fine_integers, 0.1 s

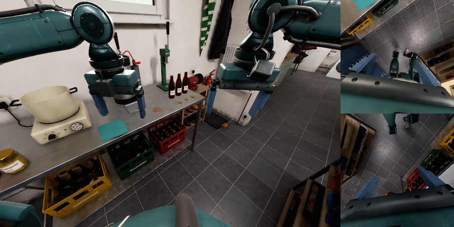R 393 -134 375, 0 0 -100, 0 100 0, 110. L 375 180 358, 0 0 -100, 0 -100 0, 110. Base. Head 6 37. Camera 115 9 563, 79 8 -60, 10 -99 0
39327,-13436,37541,2,31399,2,11000,37496,17972,35783,31407,13,26,11000,0,0,0,1047,6501

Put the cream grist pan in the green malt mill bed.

39417,-13439,37499,3,31414,2,11000,37614,17994,35771,31407,14,4,11000,1923,516,-466,1047,6504
